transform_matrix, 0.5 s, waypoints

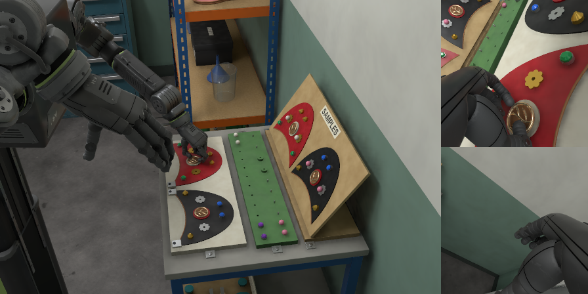R 366 -389 546, 0 0 -100, 100 0 0, 81, tips 13 -10 103, 18 89 104, 3 90 105, -11 90 102, -24 88 86. L 360 275 7, 0 0 -100, -88 48 0, 12, tips 14 -23 90, 14 -58 92, 5 -36 59, -8 -34 53, -18 -33 48. Base. Camera 517 -871 923, -6 80 -60, 100 5 -2
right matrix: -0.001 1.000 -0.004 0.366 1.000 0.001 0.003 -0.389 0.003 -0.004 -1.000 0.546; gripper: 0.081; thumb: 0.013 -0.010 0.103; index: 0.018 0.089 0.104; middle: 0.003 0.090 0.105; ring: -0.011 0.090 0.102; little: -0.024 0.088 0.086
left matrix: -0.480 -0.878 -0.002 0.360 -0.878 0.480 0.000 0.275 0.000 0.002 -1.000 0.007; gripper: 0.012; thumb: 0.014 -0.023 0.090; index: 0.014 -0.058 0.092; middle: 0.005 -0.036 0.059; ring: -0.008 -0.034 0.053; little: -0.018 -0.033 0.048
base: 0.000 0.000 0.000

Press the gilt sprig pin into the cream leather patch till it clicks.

right matrix: -0.001 1.000 -0.003 0.365 1.000 0.001 0.003 -0.389 0.003 -0.003 -1.000 0.546
left matrix: -0.479 -0.878 -0.003 0.359 -0.878 0.479 -0.005 0.276 0.006 0.000 -1.000 0.009; gripper: 0.014; thumb: 0.014 -0.021 0.091; index: 0.013 -0.058 0.092; middle: 0.005 -0.036 0.062; ring: -0.008 -0.034 0.056; little: -0.018 -0.033 0.050
